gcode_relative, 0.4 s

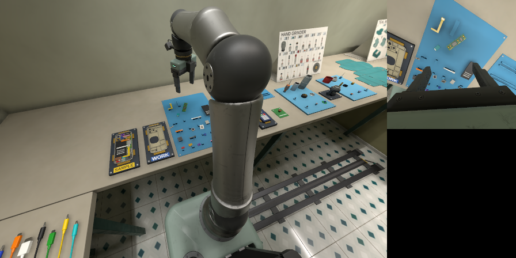R 531 -20 159, -1 0 -100, 54 -84 0, 87. Camera 5 124 485, 61 -22 -76, -33 -94 0

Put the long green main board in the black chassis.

G91 G1 X25.9 Y0.2 Z-96.7 A-0.2 B-0.1 C22.6 S87.0
